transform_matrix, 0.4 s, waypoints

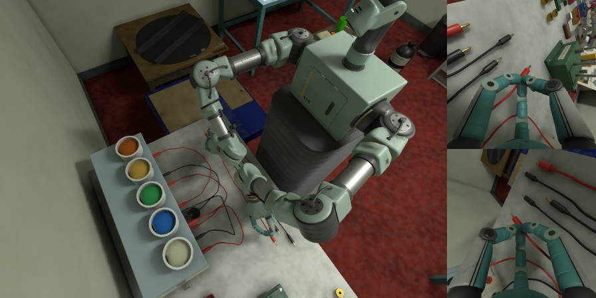R 427 -201 863, 0 -74 -67, 0 67 -74, 3, tips 0 -9 145, 9 3 146, -9 3 146. L 433 254 864, 0 74 -67, 1 67 74, 2, tips 0 8 146, 9 -4 146, -9 -4 145. Base. Camera 678 296 1788, -26 -40 -88, -86 51 2
right matrix: -1.000 -0.001 0.003 0.427 -0.003 0.667 -0.745 -0.201 -0.001 -0.745 -0.667 0.863; gripper: 0.003; thumb: 0.000 -0.009 0.145; index: 0.009 0.003 0.146; middle: -0.009 0.003 0.146
left matrix: -1.000 0.007 -0.002 0.433 0.003 0.669 0.743 0.254 0.007 0.743 -0.669 0.864; gripper: 0.002; thumb: 0.000 0.008 0.146; index: 0.009 -0.004 0.146; middle: -0.009 -0.004 0.145
base: 0.000 0.000 0.000

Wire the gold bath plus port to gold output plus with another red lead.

right matrix: -0.898 -0.231 0.374 0.444 -0.429 0.647 -0.631 -0.215 -0.096 -0.727 -0.680 0.893; gripper: 0.000; thumb: 0.000 -0.007 0.145; index: 0.005 0.003 0.144; middle: -0.005 0.003 0.144
left matrix: -0.882 0.283 0.376 0.446 0.471 0.567 0.676 0.200 -0.022 0.774 -0.633 0.898; gripper: 0.000; thumb: 0.000 0.007 0.145; index: 0.004 -0.003 0.143; middle: -0.005 -0.003 0.144
